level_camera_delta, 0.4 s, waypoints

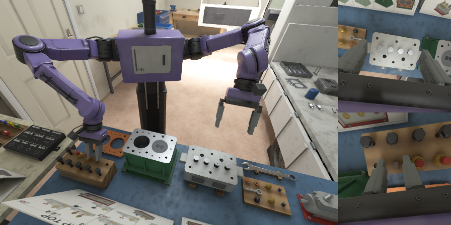R -296 575 381, -8 93 -37, -98 0 21, 31. L 226 361 360, -13 89 -44, -96 0 27, 94. Base. Camera 701, 2 65 76, 100 -3 0

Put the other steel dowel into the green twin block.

R500531500 L500500500 B500500500
